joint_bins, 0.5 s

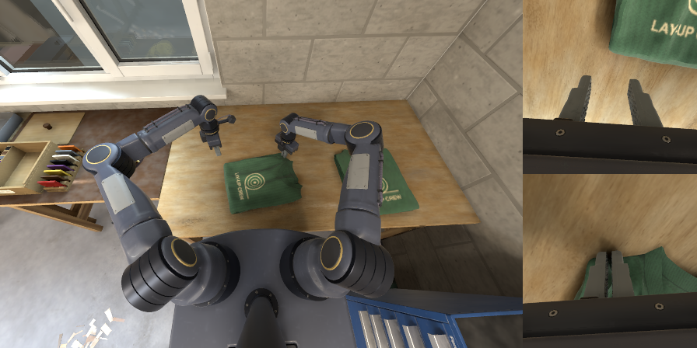R joints 19 82 39 63 -73 62 -91, 597 -145 775, 0 1 -100, -77 -64 0, 4. L joints 35 78 74 85 -90 90 -26, 542 168 913, 0 0 -100, -96 -26 0, 40. Torso joints 588. Base. Head -2 61. Camera 40 -2 1584, 48 -2 -88, -4 -100 0

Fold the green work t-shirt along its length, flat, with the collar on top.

128 106 134 154 131 137 164 0 115 133 124 120 127 126 131 93 129 128 128 128 128 128
